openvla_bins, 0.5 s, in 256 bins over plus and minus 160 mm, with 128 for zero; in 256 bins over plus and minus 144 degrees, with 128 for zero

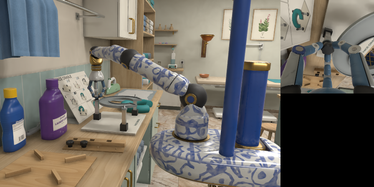R -258 12 1368, -2 98 20, 91 10 -40, 26, tips 0 -21 146, 19 10 146, -18 11 146. Base. Camera 452, 2 -98 -20

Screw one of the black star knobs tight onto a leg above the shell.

129 128 128 128 127 128 25 128 115 134 145 138 137 114 138 136 128 128 128
